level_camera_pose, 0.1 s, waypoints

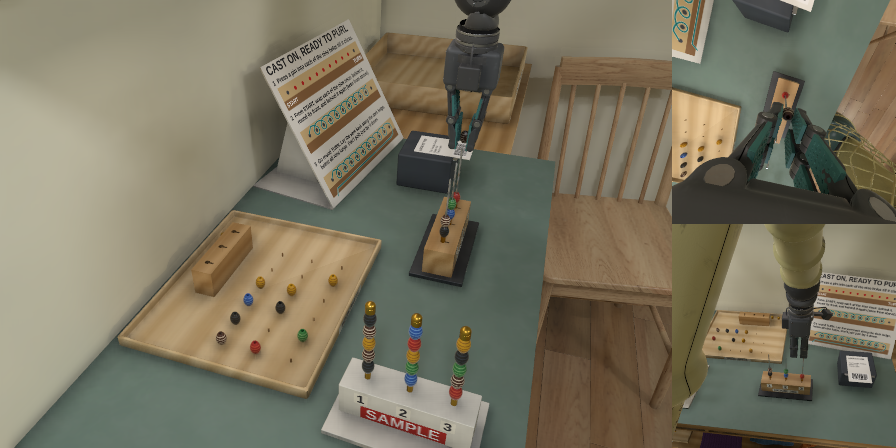R 208 432 883, 0 100 0, 94 0 -34, 15. Base. Camera 1443, 0 57 82, 100 0 0
R552608471500600500594500466015 B500500500

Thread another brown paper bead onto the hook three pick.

R552609471500600500594500466009 B500500501
